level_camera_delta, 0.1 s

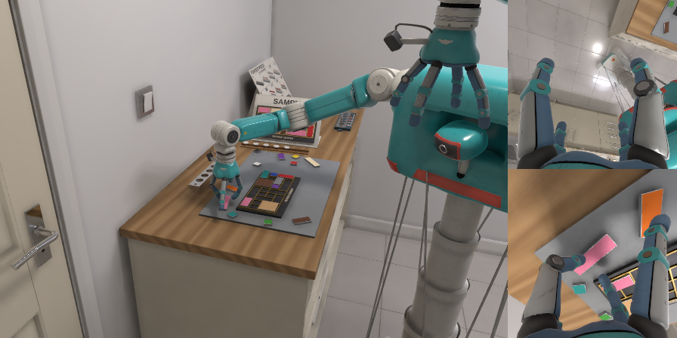R -77 651 1163, 0 100 0, 100 0 -9, 31, tips 0 -22 123, 92 0 112, 0 22 123, -96 0 109. L 298 194 638, 0 100 0, -69 0 73, 126, tips 0 73 123, 73 0 123, 0 -73 123, -73 0 123. Base. Camera 695, 1 43 90, 100 -2 0

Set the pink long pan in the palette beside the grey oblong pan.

R498498502500500500501t500500500i504500496m500500500r500500500 L500500500 B500500500
